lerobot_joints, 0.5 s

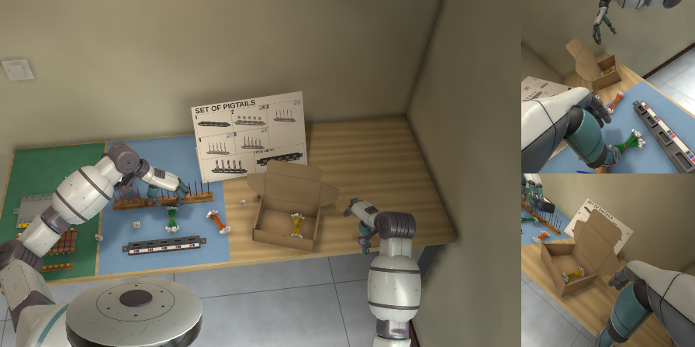R joints 64 43 -11 96 65 -83 -18, 790 -366 968, 7 6 -100, 81 58 9, 119, tips 21 -14 152, 30 128 154, 6 131 154. L joints 72 51 -35 98 85 -78 -35, 731 280 916, -1 1 -100, -42 91 1, 52, tips 22 -21 153, 30 -94 154, 6 -94 155. Torso joints 426. Base. Camera -200 -341 2403, 60 19 -78, 31 -95 1
{"right_j1.pos": 64.5, "right_j2.pos": 42.5, "right_j3.pos": -10.6, "right_j4.pos": 96.0, "right_j5.pos": 64.7, "right_j6.pos": -82.8, "right_j7.pos": -17.9, "right_grip.pos": 100, "right_thumb_x.pos": 21.5, "right_thumb_y.pos": -14.0, "right_thumb_z.pos": 151.7, "right_index_x.pos": 29.9, "right_index_y.pos": 127.8, "right_index_z.pos": 154.2, "right_middle_x.pos": 5.8, "right_middle_y.pos": 130.6, "right_middle_z.pos": 154.4, "left_j1.pos": 72.1, "left_j2.pos": 51.0, "left_j3.pos": -34.9, "left_j4.pos": 97.7, "left_j5.pos": 85.2, "left_j6.pos": -77.9, "left_j7.pos": -35.1, "left_grip.pos": 44, "left_thumb_x.pos": 21.6, "left_thumb_y.pos": -21.1, "left_thumb_z.pos": 153.4, "left_index_x.pos": 29.9, "left_index_y.pos": -93.7, "left_index_z.pos": 154.4, "left_middle_x.pos": 5.6, "left_middle_y.pos": -94.0, "left_middle_z.pos": 154.6, "t1.pos": 425.8, "forward.pos": 0.0, "left.pos": 0.0, "turn_left.pos": 0.0}

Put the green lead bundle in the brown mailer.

{"right_j1.pos": 64.6, "right_j2.pos": 42.5, "right_j3.pos": -10.6, "right_j4.pos": 96.0, "right_j5.pos": 64.7, "right_j6.pos": -82.9, "right_j7.pos": -17.9, "right_grip.pos": 100, "right_thumb_x.pos": 21.5, "right_thumb_y.pos": -13.5, "right_thumb_z.pos": 151.7, "right_index_x.pos": 29.9, "right_index_y.pos": 129.7, "right_index_z.pos": 153.9, "right_middle_x.pos": 5.8, "right_middle_y.pos": 130.0, "right_middle_z.pos": 154.1, "left_j1.pos": 66.6, "left_j2.pos": 49.8, "left_j3.pos": -37.1, "left_j4.pos": 94.9, "left_j5.pos": 82.6, "left_j6.pos": -71.3, "left_j7.pos": -39.5, "left_grip.pos": 37, "left_thumb_x.pos": 21.7, "left_thumb_y.pos": -25.1, "left_thumb_z.pos": 153.5, "left_index_x.pos": 29.9, "left_index_y.pos": -91.4, "left_index_z.pos": 154.7, "left_middle_x.pos": 5.6, "left_middle_y.pos": -90.1, "left_middle_z.pos": 154.1, "t1.pos": 425.1, "forward.pos": 0.0, "left.pos": 0.0, "turn_left.pos": 0.0}
